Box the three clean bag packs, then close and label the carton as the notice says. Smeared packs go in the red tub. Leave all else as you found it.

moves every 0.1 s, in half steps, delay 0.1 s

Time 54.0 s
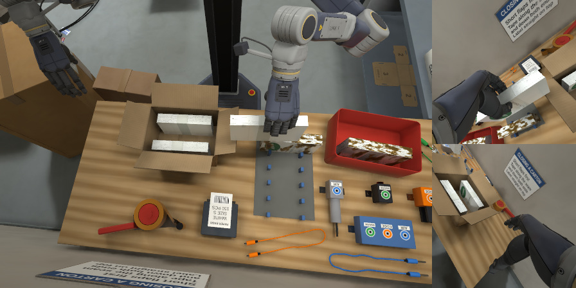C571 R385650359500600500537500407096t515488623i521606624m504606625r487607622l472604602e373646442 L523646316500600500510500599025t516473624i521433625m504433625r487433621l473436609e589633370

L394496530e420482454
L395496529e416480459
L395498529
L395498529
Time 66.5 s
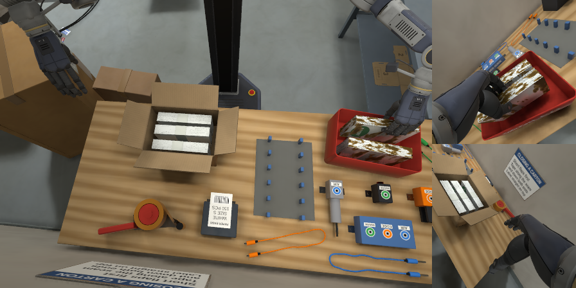C571 R386650359500600500537500407096t515488623i521606624m504606625r487607622l472604602e373646442 L632694330499600500523500597025t516473624i520432625m504433626r488434622l472434610e614648427

L498532501e492514496
L500518503e496508498
L500506503
hold
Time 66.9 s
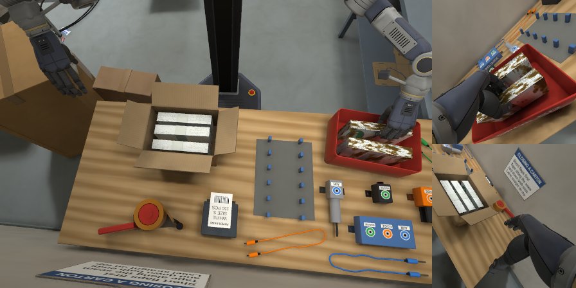C571 R386650359500600500537500407096t515488623i521606624m504606625r487607622l472604602e373646442 L632701330500600500523500597025t516473624i520432625m504433626r488434622l472434610e612652426

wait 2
L500500503t499493499i500503500m500503499
Lt500501500i500501500m500501500r500501500
Lt500501500i500499500m500498500r500498500l500498500
Lt500502500i500497500m500497500r500497500l500497500
Lt500503500i500496500m500496500r500495500l500495500
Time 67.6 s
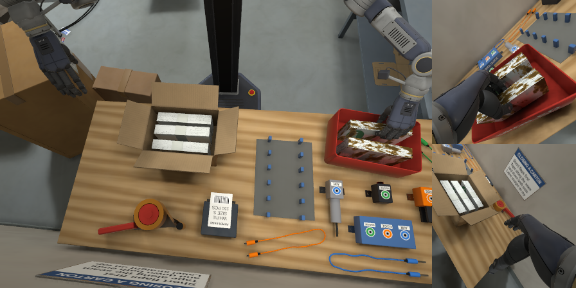C571 R386650359500600500537500407096t515488623i521606624m504606625r487607622l472604602e373646442 L632701330500600500523500597028t516475624i520432625m504432626r488434622l472434610e612652426

Lt500508500i500491500m500491500r500490500l500489500
Lt500516500i500484500m500485499r500485500l499480500
Lt500517500i500483500m500485499r500487500l500482499
Li500490500m500489500r500488500l501490499
